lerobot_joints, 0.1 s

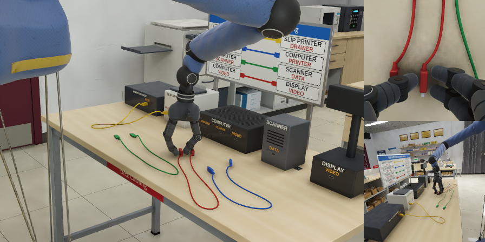R joints 70 42 -104 109 -68 -20 12, 594 -191 825, -4 3 -100, -79 61 5, 17, tips 0 -20 177, 15 19 178, -15 19 178. Torso joints 891. Base. Camera -562 -1204 1426, 72 63 -31, 67 -74 4
{"j1.pos": 70.1, "j2.pos": 41.7, "j3.pos": -103.7, "j4.pos": 108.8, "j5.pos": -67.8, "j6.pos": -20.0, "j7.pos": 12.1, "grip.pos": 11, "thumb_x.pos": 0.0, "thumb_y.pos": -20.3, "thumb_z.pos": 176.6, "index_x.pos": 15.2, "index_y.pos": 18.7, "index_z.pos": 178.4, "middle_x.pos": -15.2, "middle_y.pos": 19.2, "middle_z.pos": 178.5, "t1.pos": 890.8, "forward.pos": 0.0, "left.pos": 0.0, "turn_left.pos": 0.0}

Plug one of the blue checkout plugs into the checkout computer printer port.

{"j1.pos": 70.1, "j2.pos": 41.7, "j3.pos": -103.7, "j4.pos": 108.8, "j5.pos": -67.8, "j6.pos": -20.0, "j7.pos": 12.1, "grip.pos": 6, "thumb_x.pos": 0.0, "thumb_y.pos": -15.8, "thumb_z.pos": 176.6, "index_x.pos": 15.2, "index_y.pos": 13.2, "index_z.pos": 178.4, "middle_x.pos": -15.2, "middle_y.pos": 13.7, "middle_z.pos": 178.5, "t1.pos": 890.8, "forward.pos": 0.0, "left.pos": 0.0, "turn_left.pos": 0.0}
